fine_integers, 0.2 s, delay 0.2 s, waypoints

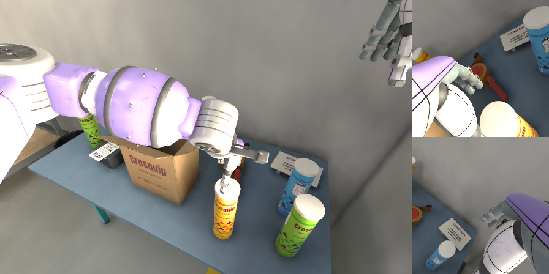R 490 -112 592, 0 0 -100, 100 0 0, 96, tips 15 -12 123, 21 106 124, 4 106 125, -13 107 122. L 467 85 302, -6 0 -100, -100 4 6, 87, tips 15 4 124, 24 -98 125, 6 -98 125, -10 -40 66. Base. Head 20 38. Camera 136 29 679, 74 27 -62, 34 -94 0
49014,-11194,59151,22185,22206,0,9600,1492,-1203,12306,2112,10564,12424,394,10632,12533,-1255,10667,12163,46653,8484,30226,21512,-22305,-712,8738,1494,415,12441,2403,-9826,12535,599,-9819,12529,-980,-4042,6635,0,0,0,3479,6637

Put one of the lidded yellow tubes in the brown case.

48979,-11245,59202,22198,22218,16,9600,1492,-1200,12307,2112,10562,12425,393,10631,12533,-1256,10666,12164,46886,8642,25796,21544,-22343,-681,8740,1502,434,12437,2407,-9840,12533,602,-9822,12525,-980,-3967,6586,1,0,0,3321,6461
